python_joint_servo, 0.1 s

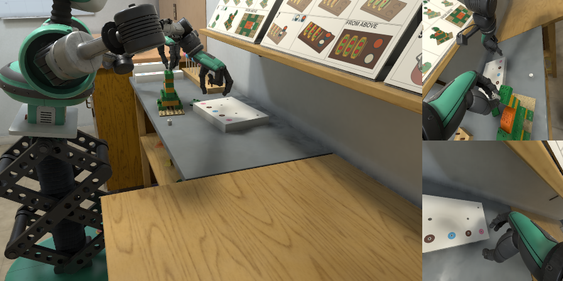R joints 131 47 -111 117 -110 87 -81, 527 -171 953, 0 0 -100, 86 -50 0, 53, tips 15 13 124, 24 81 126, 6 81 125, -10 40 66, -21 39 59. L joints 66 39 -32 130 71 -93 17, 428 59 1001, 6 -6 -100, -61 78 -8, 6, tips 16 -36 124, 24 -58 126, 6 -54 125, -10 -43 56, -22 -42 51. Torso joints 177. Base. Camera 161 -1233 1267, 29 87 -40, 95 -32 -1
right.servo_j([2.281, 0.823, -1.934, 2.049, -1.915, 1.524, -1.411])
right.gripper.move(0.053)
right.move_thumb(0.015, 0.013, 0.124)
right.move_index(0.024, 0.081, 0.126)
right.move_middle(0.006, 0.081, 0.125)
right.move_ring(-0.010, 0.040, 0.066)
right.move_little(-0.021, 0.039, 0.059)
left.servo_j([1.154, 0.680, -0.560, 2.273, 1.246, -1.617, 0.303])
left.gripper.move(0.006)
left.move_thumb(0.016, -0.036, 0.124)
left.move_index(0.024, -0.058, 0.126)
left.move_middle(0.006, -0.054, 0.125)
left.move_ring(-0.010, -0.043, 0.056)
left.move_little(-0.022, -0.042, 0.051)
torso.move(0.177)
base.move(0.000, 0.000, 0.000)

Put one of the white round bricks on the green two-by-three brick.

right.move_thumb(0.015, 0.012, 0.125)
right.move_little(-0.021, 0.039, 0.058)
left.servo_j([1.140, 0.687, -0.562, 2.282, 1.240, -1.609, 0.301])
left.gripper.move(0.000)
left.move_thumb(0.016, -0.055, 0.117)
left.move_index(0.021, -0.044, 0.121)
left.move_middle(0.006, -0.046, 0.121)
left.move_ring(-0.010, -0.043, 0.055)
left.move_little(-0.021, -0.041, 0.052)
